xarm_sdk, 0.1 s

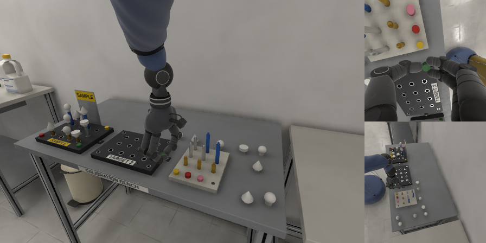R 539 -522 79, -2 1 -100, -97 26 2, 8, tips 0 -17 159, 15 11 160, -15 16 161. Base. Camera 101 -799 462, 81 38 -45, 42 -91 -2
arm.set_servo_cartesian([539.3, -522.0, 78.6, 179.0, 0.4, -105.2])
arm.set_gripper_position(46)
arm.move_thumb(0.0, -17.2, 158.6)
arm.move_index(15.2, 11.2, 159.8)
arm.move_middle(-15.2, 15.6, 160.5)
base.move(0.0, 0.0, 0.0)

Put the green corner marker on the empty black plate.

arm.set_servo_cartesian([536.2, -479.1, 67.2, 178.3, 1.2, -105.2])
arm.set_gripper_position(0)
arm.move_thumb(0.0, -14.8, 157.6)
arm.move_index(15.2, 9.1, 159.0)
arm.move_middle(-15.2, 11.8, 158.5)
base.move(0.0, 0.2, 0.0)
